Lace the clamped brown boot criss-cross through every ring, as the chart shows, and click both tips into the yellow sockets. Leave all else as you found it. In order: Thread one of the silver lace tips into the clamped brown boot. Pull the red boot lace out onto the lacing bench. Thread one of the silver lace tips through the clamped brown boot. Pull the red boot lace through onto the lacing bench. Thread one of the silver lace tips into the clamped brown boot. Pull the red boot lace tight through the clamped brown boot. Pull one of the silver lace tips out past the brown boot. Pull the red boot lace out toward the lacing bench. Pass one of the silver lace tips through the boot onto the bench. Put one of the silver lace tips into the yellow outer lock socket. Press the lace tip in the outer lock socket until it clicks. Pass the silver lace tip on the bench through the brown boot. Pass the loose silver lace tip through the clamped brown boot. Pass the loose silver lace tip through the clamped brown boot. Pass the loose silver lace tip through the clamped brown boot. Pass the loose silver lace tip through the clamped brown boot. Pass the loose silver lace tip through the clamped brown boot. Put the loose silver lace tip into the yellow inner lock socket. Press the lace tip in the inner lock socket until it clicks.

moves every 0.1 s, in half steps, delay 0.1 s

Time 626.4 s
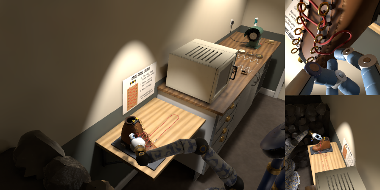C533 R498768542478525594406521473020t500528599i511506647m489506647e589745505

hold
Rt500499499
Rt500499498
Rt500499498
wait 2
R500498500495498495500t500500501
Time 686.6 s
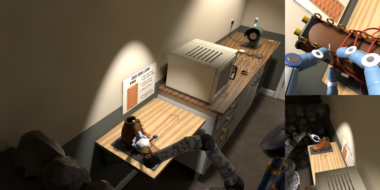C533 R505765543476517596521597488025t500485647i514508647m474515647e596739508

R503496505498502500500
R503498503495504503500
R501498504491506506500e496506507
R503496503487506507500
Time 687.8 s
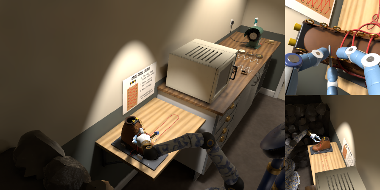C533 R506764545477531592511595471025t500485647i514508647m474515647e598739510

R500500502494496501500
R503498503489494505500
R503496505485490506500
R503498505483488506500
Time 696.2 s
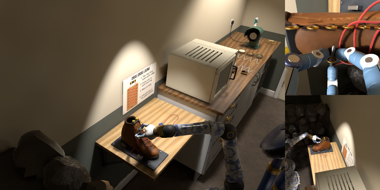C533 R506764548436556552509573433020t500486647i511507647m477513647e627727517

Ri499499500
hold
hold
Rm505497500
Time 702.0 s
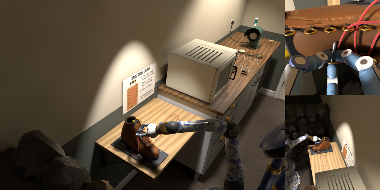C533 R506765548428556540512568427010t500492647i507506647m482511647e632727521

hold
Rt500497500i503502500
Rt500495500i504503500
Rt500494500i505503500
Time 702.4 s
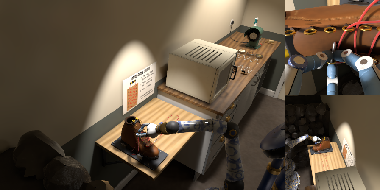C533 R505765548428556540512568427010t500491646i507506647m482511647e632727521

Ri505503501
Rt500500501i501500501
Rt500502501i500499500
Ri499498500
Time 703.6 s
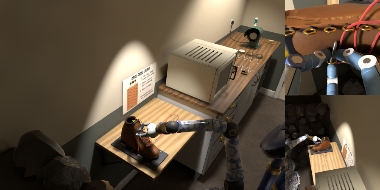C533 R505765548427556539513567427014t500488647i510507647m482511647e632728522

R499502502t500500499
R497502503498498500500
hold
Ri501499500
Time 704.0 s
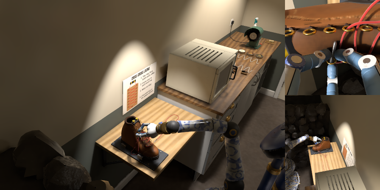C533 R505765548426556537513567427014t500488646i509507647m482511647e633728523

hold
Rt500501501
Rt500501502
R498500500
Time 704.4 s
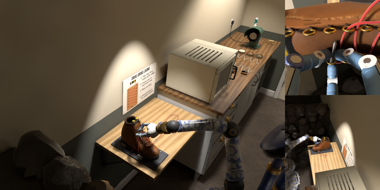C533 R505765548426556537514566426014t500488646i510507646m482511647e633728523

Rt500499502
Rt500498501i501498500
Rt500497500i501497500
Rt500496499i500496500
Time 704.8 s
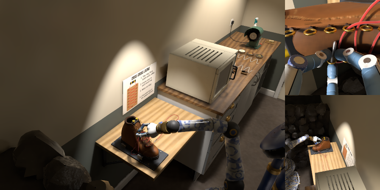C533 R505765548426556537513566426013t500490648i510507647m482511647e633728523

Rt500495498
R499502502t500498499i498496500
Rt500502499i497497500
Rt500504501i499500500
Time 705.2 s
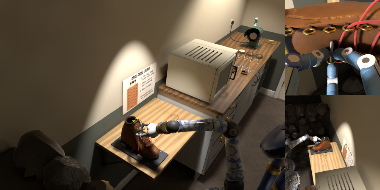C533 R505765548426556537514566426015t500486646i509504647m482511647e633728523

Rt500505501i500501500
Rt500507501i500502500
Rt500507500i501502500
Rt500508499
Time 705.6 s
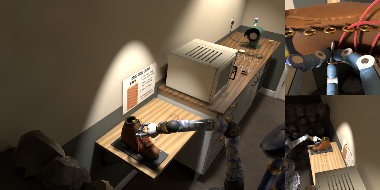C533 R505765548426556537513566426012t500489647i508506647m482511647e633728523

Rt500506498i501499499
Rt500504497i500496499
Rt500499497i500493498
Rt500495498i499490498
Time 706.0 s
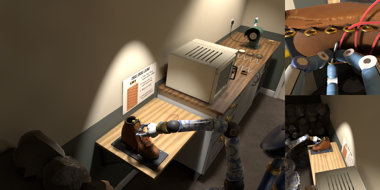C533 R505764548426556537513567427011t500493648i509508647m482511647e633728523

Rt500496497i499488498
Rt500497498i499489499
Rt500501499i498493500
Rt500506500i498497501
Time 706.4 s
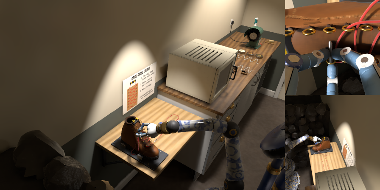C533 R505765548426556537514566426014t500486645i509501646m482511647e633728523

Ri500506500m494504500
Ri500510500
Ri500511500m494503500
Ri501510499m494503500
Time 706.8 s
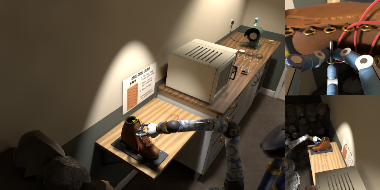C533 R505765548426556537513566426015t500489646i508505647m478513647e633728523

Rt500502500i502505500
Rt500503500i502501501
Ri502495502
Ri500489500
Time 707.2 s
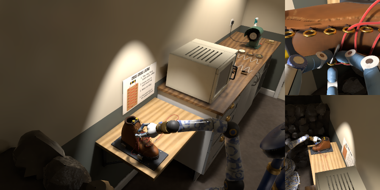C533 R505765549426556537513566426020t500492646i509510646m473516647e633728523

Ri500489500
Ri500489500
Ri499488499
Ri498489498
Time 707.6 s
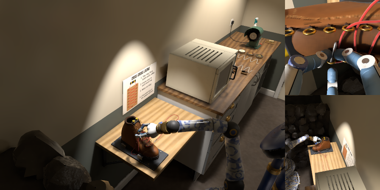C533 R505765548426556537514566426019t500490647i509505648m473516647e633728523

Rt500504499i498490496
Ri499492497
R497502503503506497500
R497502503507512494500
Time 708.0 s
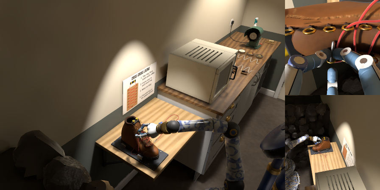C533 R505765548426556537514566426019t500489648i509503647m473516647e633728523

R496502501509516494500
R496502501509516494500
R496502501509516494500
R498502500509516494500
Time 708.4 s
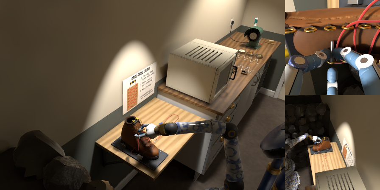C533 R505765548432556546509570429019t500489648i510503647m473516647e629727519

R498502500507512496500
hold
hold
R500500502501506498500
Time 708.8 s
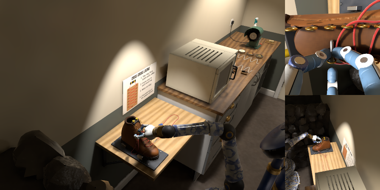C533 R505765548437556554506573432020t500489648i511502648m473516647e626728517

R500500500505510495500
R498500499507510494500
R499498496507510496500
R499498496505510497500i496505498
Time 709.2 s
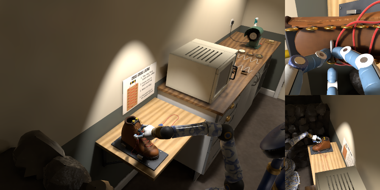C533 R505765548441556559504574433020t500489648i511502648m473516647e623728517

R501498498505510497500i495508498
R500500498503508497500i496509498
Ri495506498
R500500500i497500499
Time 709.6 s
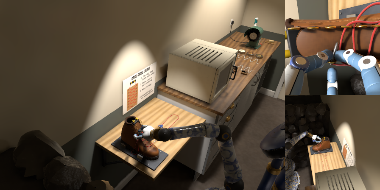C533 R505764548447555564502577436018t500492647i507509646m473516647e620729516

Ri498496500
Ri500492500
Ri501489500
Ri501490500
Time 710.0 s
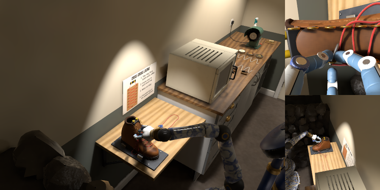C533 R505764548447555565501577436017t500492647i507508646m473516647e619729516

Ri502490500
Ri501493499
Rt500493499i508498500m501499500
Ri505503500
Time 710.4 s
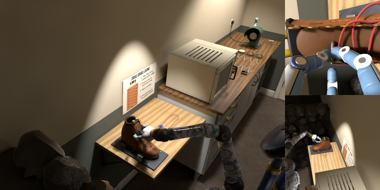C533 R505764547447555565501577436018t500491648i511499648m473516647e620729516

Ri502508500
Rt500495500i501509500
Rt500498501i499506500
Rt500500501
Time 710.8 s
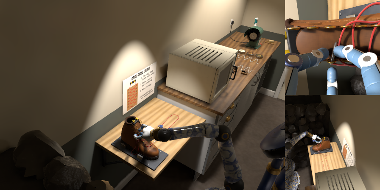C533 R505764548447555565501577436025t500484647i514504647m473515647e619729516

Rt500501500i499501500
hold
hold
hold
Ri500500499
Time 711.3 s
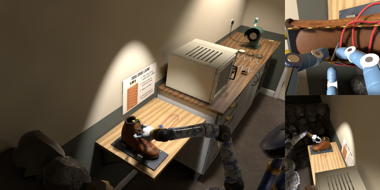C533 R505764548447555565501577436025t500484647i513507647m474515647e619729516

R500498498502500500500
R501496496505504497500
R502494491512508491500
R503490487519510485500
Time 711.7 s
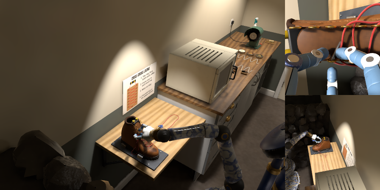C533 R506764547449554567502578438025t500484647i513507646m474515647e619729516

R504488483525516482500
R502492481529520483500
R497500480535524482500
R495504481539526481500
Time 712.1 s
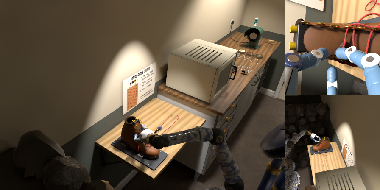C533 R507762544464546581505588453025t500484647i513507646m474515647e610732513

R493508479539528481500
R491510479541528482500
R490514484540524485500
R489520490538518487500
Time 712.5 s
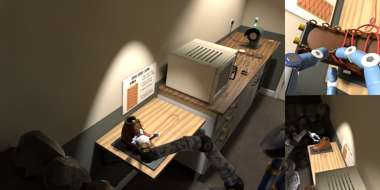C533 R506763541485525596511597477025t500484647i513507646m474515647e594741506

R493522497532512488500
R494520499525508492500
R496512499515506494500
hold
